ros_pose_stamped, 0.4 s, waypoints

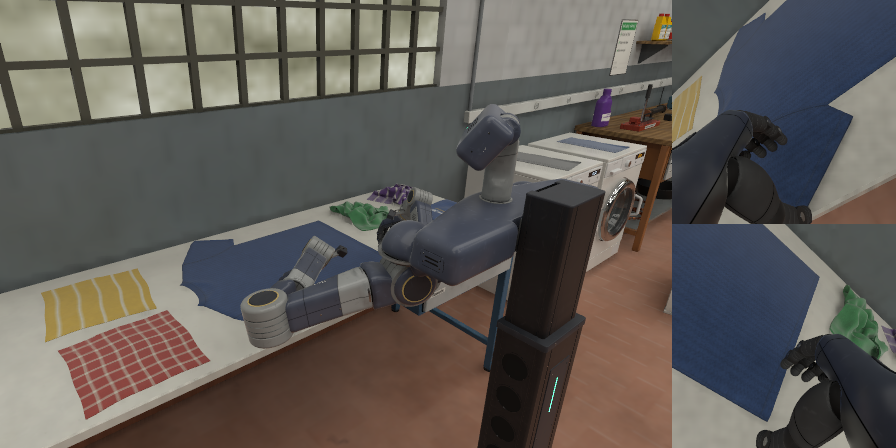R 577 -237 877, 0 0 -100, 100 0 0, 73, tips 15 4 124, 21 91 126, 4 91 125, -12 90 122, -28 94 107. L 469 228 876, -1 -1 -100, -100 0 1, 73, tips 15 -4 124, 21 -91 125, 4 -92 125, -12 -90 122, -28 -91 108. Base. Camera -485 850 1611, 72 -57 -40, -62 -79 0
right_pose: {position: {x: 0.5769, y: -0.2374, z: 0.8766}, orientation: {x: -0.707, y: -0.707, z: 0.002, w: 0.000}}
right_gripper: {position: 0.0725}
right_thumb: {thumb_x: 0.0152, thumb_y: 0.0037, thumb_z: 0.1242}
right_index: {index_x: 0.0209, index_y: 0.0913, index_z: 0.1255}
right_middle: {middle_x: 0.0041, middle_y: 0.0911, middle_z: 0.1252}
right_ring: {ring_x: -0.0123, ring_y: 0.0902, ring_z: 0.1216}
right_little: {little_x: -0.0279, little_y: 0.0939, little_z: 0.1072}
left_pose: {position: {x: 0.4690, y: 0.2283, z: 0.8758}, orientation: {x: 0.707, y: -0.707, z: 0.000, w: 0.005}}
left_gripper: {position: 0.0726}
left_thumb: {thumb_x: 0.0153, thumb_y: -0.0040, thumb_z: 0.1244}
left_index: {index_x: 0.0209, index_y: -0.0915, index_z: 0.1253}
left_middle: {middle_x: 0.0042, middle_y: -0.0918, middle_z: 0.1252}
left_ring: {ring_x: -0.0123, ring_y: -0.0905, ring_z: 0.1215}
left_little: {little_x: -0.0277, little_y: -0.0912, little_z: 0.1083}
base: {forward: 0.0000, left: 0.0000, turn_left: 0.000}

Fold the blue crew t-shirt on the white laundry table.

right_pose: {position: {x: 0.5862, y: -0.2385, z: 0.8561}, orientation: {x: -0.707, y: -0.707, z: -0.001, w: -0.001}}
right_gripper: {position: 0.0592}
right_thumb: {thumb_x: 0.0152, thumb_y: 0.0121, thumb_z: 0.1245}
right_index: {index_x: 0.0210, index_y: 0.0847, index_z: 0.1254}
right_middle: {middle_x: 0.0042, middle_y: 0.0861, middle_z: 0.1251}
right_ring: {ring_x: -0.0123, ring_y: 0.0835, ring_z: 0.1216}
right_little: {little_x: -0.0274, little_y: 0.0855, little_z: 0.1088}
left_pose: {position: {x: 0.4766, y: 0.2336, z: 0.8557}, orientation: {x: 0.707, y: -0.707, z: 0.000, w: 0.004}}
left_gripper: {position: 0.0596}
left_thumb: {thumb_x: 0.0153, thumb_y: -0.0102, thumb_z: 0.1245}
left_index: {index_x: 0.0209, index_y: -0.0837, index_z: 0.1255}
left_middle: {middle_x: 0.0042, middle_y: -0.0836, middle_z: 0.1252}
left_ring: {ring_x: -0.0123, ring_y: -0.0828, ring_z: 0.1215}
left_little: {little_x: -0.0278, little_y: -0.0844, little_z: 0.1097}
base: {forward: 0.0001, left: 0.0001, turn_left: 0.000}
